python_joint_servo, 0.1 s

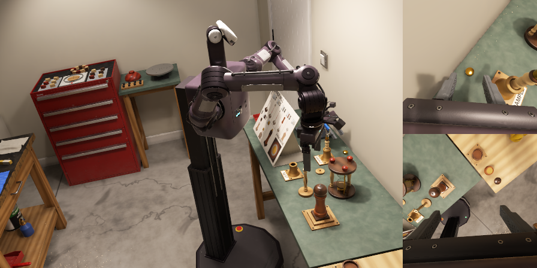R joints 147 27 -147 80 -80 51 122, 534 -299 452, 0 0 -100, 0 -100 0, 110. L joints 74 92 -118 104 -5 3 -107, 465 409 97, 64 -28 -72, -40 -92 0, 48. Torso joints 828. Base. Camera 831 -1342 1222, -49 71 -51, 86 48 -16
right.servo_j([2.560, 0.480, -2.560, 1.393, -1.391, 0.883, 2.123])
right.gripper.move(0.110)
left.servo_j([1.290, 1.603, -2.053, 1.821, -0.079, 0.058, -1.868])
left.gripper.move(0.048)
torso.move(0.828)
base.move(0.000, 0.000, 0.000)

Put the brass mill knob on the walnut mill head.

right.servo_j([2.562, 0.481, -2.559, 1.396, -1.391, 0.882, 2.124])
left.servo_j([1.236, 1.524, -2.087, 1.766, 0.021, 0.027, -1.831])
